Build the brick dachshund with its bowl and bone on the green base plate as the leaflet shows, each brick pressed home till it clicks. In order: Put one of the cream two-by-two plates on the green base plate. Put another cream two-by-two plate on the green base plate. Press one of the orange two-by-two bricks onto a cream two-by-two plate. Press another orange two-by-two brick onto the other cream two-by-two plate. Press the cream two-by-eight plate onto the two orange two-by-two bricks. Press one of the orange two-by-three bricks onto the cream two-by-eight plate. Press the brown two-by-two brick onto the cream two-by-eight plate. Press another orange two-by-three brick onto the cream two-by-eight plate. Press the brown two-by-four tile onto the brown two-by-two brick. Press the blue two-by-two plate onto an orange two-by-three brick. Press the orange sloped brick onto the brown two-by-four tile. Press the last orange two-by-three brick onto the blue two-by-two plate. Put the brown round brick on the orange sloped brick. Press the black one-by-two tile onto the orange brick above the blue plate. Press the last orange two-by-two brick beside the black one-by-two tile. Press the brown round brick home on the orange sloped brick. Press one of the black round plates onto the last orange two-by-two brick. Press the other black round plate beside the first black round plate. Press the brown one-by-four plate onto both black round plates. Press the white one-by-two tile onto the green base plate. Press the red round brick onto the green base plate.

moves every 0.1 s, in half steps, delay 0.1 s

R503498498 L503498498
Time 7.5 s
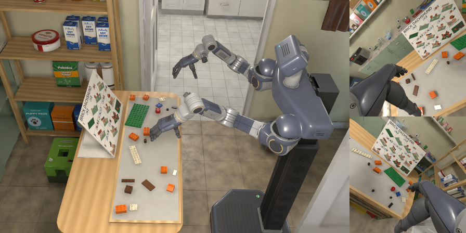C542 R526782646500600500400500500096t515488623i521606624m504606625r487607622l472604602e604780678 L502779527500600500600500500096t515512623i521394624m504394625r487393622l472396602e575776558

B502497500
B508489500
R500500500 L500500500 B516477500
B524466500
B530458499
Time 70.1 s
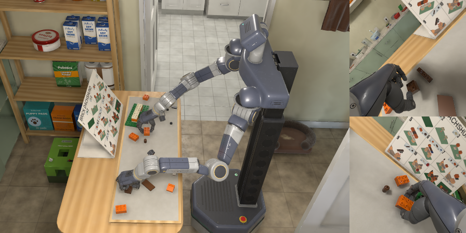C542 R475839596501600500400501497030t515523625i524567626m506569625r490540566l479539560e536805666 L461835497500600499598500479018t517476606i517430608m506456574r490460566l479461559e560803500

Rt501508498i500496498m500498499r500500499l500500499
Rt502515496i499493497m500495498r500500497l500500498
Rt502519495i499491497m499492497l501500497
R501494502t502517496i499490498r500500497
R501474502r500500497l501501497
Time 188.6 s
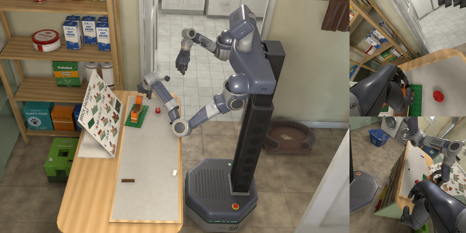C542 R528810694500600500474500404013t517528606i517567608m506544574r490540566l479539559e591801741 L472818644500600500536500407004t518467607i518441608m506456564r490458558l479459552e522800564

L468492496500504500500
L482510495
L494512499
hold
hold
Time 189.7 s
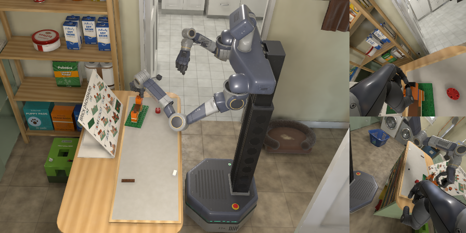C542 R528809694500600500474500404013t517528606i517567608m506544574r490540566l479539559e591801741 L463816644500600500533500406004t518467607i518441608m506456564r490458558l479459552e518795567

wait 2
L502500496
L503502493
hold
L502502496e498496494
L502504499
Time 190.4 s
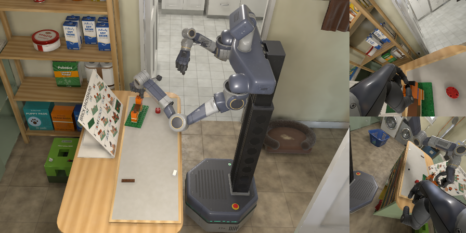C542 R528809694500600500474500404013t517528606i517567608m506544574r490540566l479539559e591801741 L464817643500600500533500406004t518467607i518441608m506456564r490458558l479459552e519795567

L502504499
hold
hold
R501500497 L501504497t499496498i501506497r500499499l500499500
L501506497l500499499
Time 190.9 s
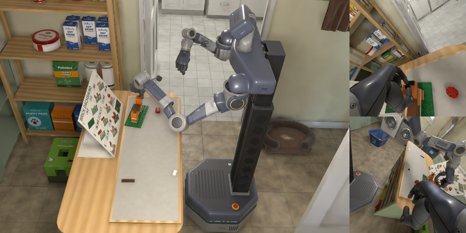C542 R528809694500600500474500404013t517528606i517567608m506544574r490540566l479539559e591801741 L464817643500600500533500406004t518467607i518441608m506456564r490458558l479459552e519795566

L503508498m500500499r500499499
L503510498t500495497
L501510497i501507497r500499499
L501510497
hold
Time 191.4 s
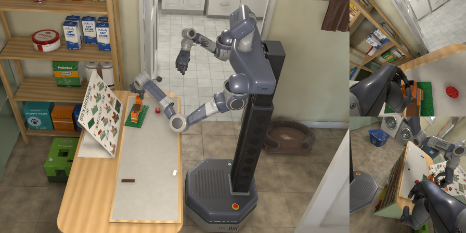C542 R528809694500600500474500404013t517528606i517567608m506544574r490540566l479539559e591801741 L464819643500600500533500406004t517467606i518441608m506456563r490457556l478458551e519796566

hold
R498506480 L502504499t500498499i501504498
R492512457 L502498499t500500501i500501500
R485520433 Lt500502500i500498500
R482526415 L502494496t500504501i500497500
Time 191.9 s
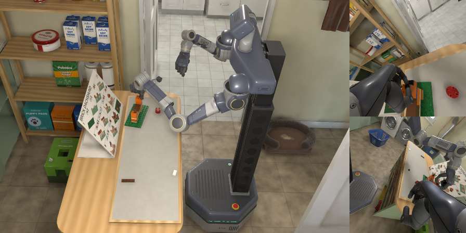C542 R527811690500600500474500404013t517528606i517567608m506544574r490540566l479539559e589802740 L464819643500600500533500406004t517467606i518441608m506456563r490457556l478458551e519796566

R481528403e445514487 L502478489500496500500t500505501i500495500
R482530400e439512486 L503462476501490502500t500504500i499494499m500501503r500502502l500501501
R482530400e435512480 L503476442501476502500t500502499m500500506r500501503l501503503
R481530399e429514471 L504498407500460500500m500500506r500502507l501502505
R480530397e426514467 L503510388500448500500m500500506l500501504
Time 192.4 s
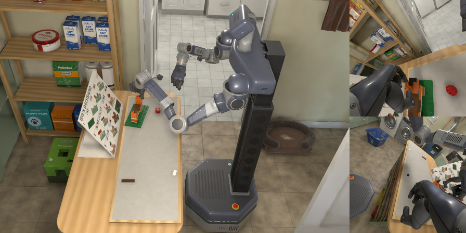C542 R521819665500600501474501403013t517528606i517567608m506544574r490540566l479539559e573806736 L464814637500600500542500409013t517473606i517434608m506456566r490458558l478460553e520796562

R478532398498500501500e427514461 L502512387500442500500m500501505r500500504
R478532401e428512455 L502512391499438498500m500500504r500500502l500500502
R479532403e429508450 L502512398499436498500r500500502
R480532404 L503512403500436500500l501500502
R481532406 L503510406500434500500r500501501
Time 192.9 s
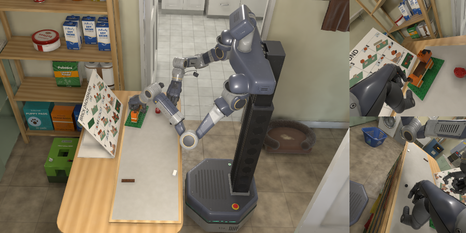C542 R515828638500600500474500403013t517528606i517567608m506544574r490540566l479539559e553808725 L464817608500600501583500444013t517473606i517433607m506456574r490459565l478461558e533807547

R482528415 L501510407499434498500r500501501l500500501
R483524427 L500510410497436499500l500500501
R486520444 L503510413497436499500
R493518461 L502510416499434498500
R496512481 L502510416500434500500e509504496
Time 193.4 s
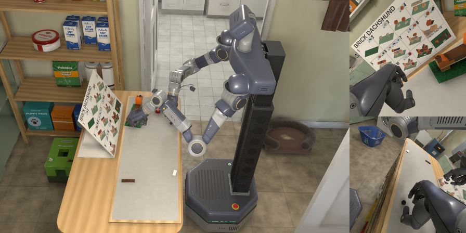C542 R510835616500600500474500403013t517528606i517567608m506544574r490540566l479539559e540809711 L464820582500600501600500503013t517473606i517433607m506456574r490460566l479461559e542813545

L501508414498434501500e505500494
L503508413497436499500e501498497
L503510413499436498500e496496498
L502514411499434498500e493494497
L501516407500434500500
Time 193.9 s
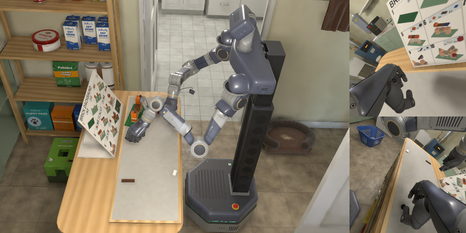C542 R510837614500600500474500403013t517528606i517567608m506544574r490540566l479539559e539810709 L464823558500600501580500560013t517473606i517433607m506456574r490460566l479461560e544814544

L501520404500436500500
L502526401497436499500
L502530398497438499500
L501530400498442501500e485482489
L501526407500452500500e484478484
